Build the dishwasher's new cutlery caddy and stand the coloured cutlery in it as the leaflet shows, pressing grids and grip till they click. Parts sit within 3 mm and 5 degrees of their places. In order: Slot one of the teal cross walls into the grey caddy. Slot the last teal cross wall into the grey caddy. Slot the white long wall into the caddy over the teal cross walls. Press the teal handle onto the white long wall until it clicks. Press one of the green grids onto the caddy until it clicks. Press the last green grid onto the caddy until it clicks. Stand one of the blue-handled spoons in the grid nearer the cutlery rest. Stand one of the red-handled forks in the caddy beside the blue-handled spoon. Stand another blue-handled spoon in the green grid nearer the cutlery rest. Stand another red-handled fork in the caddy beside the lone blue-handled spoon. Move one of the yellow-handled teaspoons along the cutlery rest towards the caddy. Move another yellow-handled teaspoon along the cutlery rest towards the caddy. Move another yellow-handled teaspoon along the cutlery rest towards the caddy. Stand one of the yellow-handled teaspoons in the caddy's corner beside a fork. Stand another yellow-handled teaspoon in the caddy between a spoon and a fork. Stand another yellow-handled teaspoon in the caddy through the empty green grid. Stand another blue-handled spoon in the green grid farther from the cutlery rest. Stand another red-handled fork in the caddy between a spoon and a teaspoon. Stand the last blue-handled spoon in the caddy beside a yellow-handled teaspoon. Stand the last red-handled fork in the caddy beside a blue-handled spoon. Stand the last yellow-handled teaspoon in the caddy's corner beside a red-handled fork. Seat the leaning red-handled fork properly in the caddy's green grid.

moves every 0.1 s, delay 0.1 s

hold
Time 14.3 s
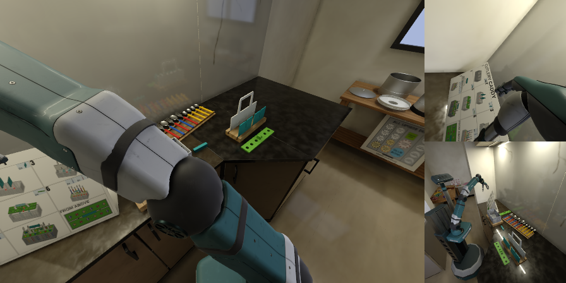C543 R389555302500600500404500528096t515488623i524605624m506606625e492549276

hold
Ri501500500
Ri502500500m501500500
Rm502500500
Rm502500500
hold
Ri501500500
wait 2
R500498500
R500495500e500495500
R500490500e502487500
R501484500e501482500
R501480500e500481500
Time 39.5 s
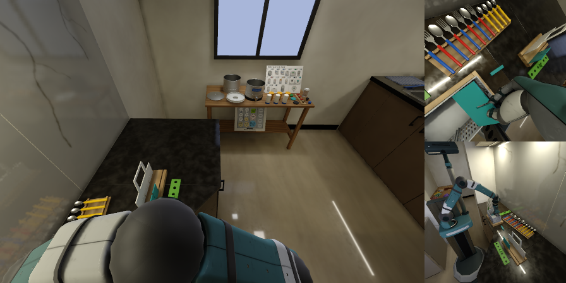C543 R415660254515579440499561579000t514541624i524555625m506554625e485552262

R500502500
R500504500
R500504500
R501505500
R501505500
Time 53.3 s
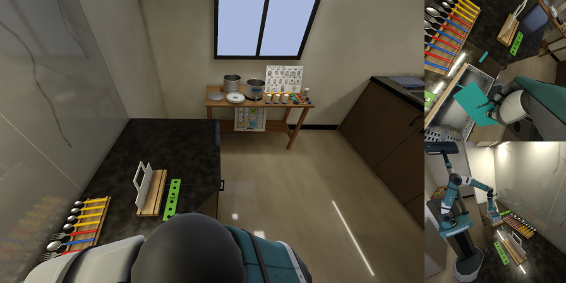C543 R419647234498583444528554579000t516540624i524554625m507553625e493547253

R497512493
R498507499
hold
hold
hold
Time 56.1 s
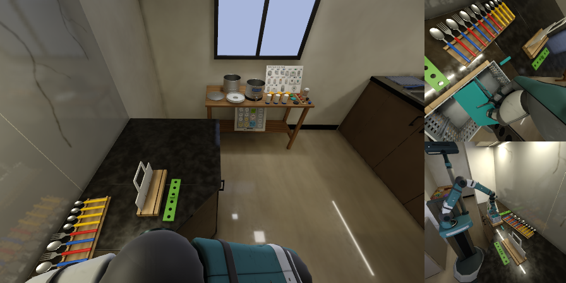C543 R414659234515580441498559580000t516540624i524554625m507553625e486553253

R500505501
R500506500
R500506500
R500504500500500500500
hold
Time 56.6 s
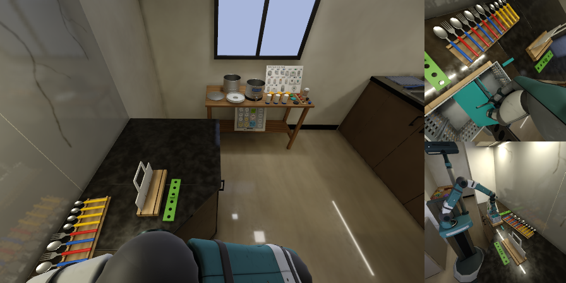C543 R414662234515580441497560580000t515540624i524554625m507553625e484554253

hold
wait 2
R501498496t501514495i499494497m499494497
R501496493t500511496i499496498m499495498
R501495492t500509497m499496498
R500496492t500507498i499497499m499497499
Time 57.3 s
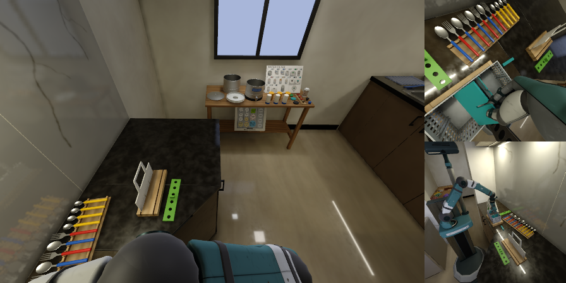C543 R414660232515580442497559580000t515540624i524555625m507554625e485553252

R500497491t500506498
R500497490500500500500
R500498490t500506498m500498499
R500499491i500497499
R500500491500500500500t500506498i500498499
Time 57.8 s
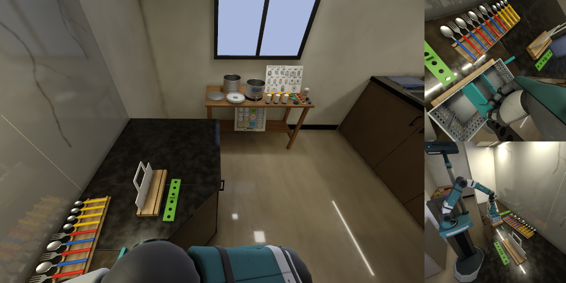C543 R414659227515580442497559581001t515538624i524555625m506553625e485554250

R500501491
R500502490m500498500
R500503491i499498500
R500506494t499508498
R500510498
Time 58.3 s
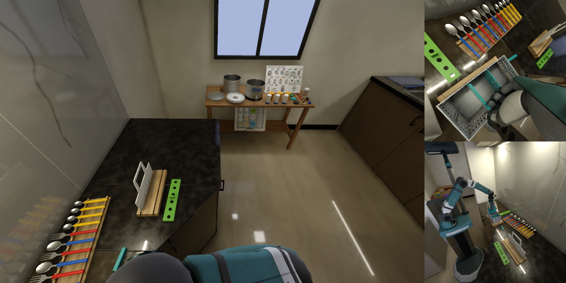C544 R414660222515580442497559581006t516535625i524556626m507556626e484555248

R500515501
R500519501
R500522500
R500523500
R500523500
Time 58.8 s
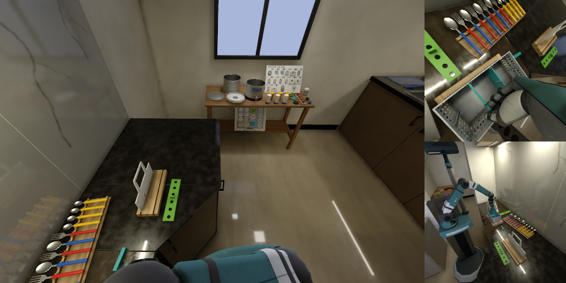C544 R414670222515580442497559581006t516535625i524556626m507556627e480559246

R500522500
R500520500
R500516500
R500509500
hold
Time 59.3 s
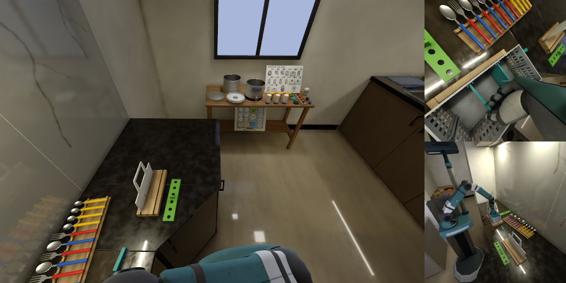C544 R414679222515580442497559581006t516534625i524556626m507556626e477563246

hold
hold
hold
R500500500
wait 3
R500500500
hold
hold
Rt498509497i500498499m499495497
R500500500500500500500t498507498m500497498
R500502500t500502500i500499500m500499500
R500503500t500498500i500501500m500501500
